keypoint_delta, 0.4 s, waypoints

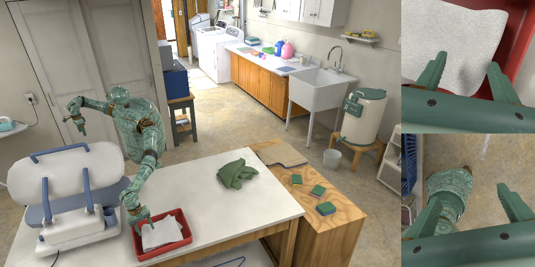R -972 916 1677, 0 100 0, -68 -1 73, 80. L -370 1085 886, 26 95 -18, -91 18 -37, 60. Base. Camera 1162, -4 51 86, 100 8 0

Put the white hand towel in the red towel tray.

R500500500 L496460503 B500500500
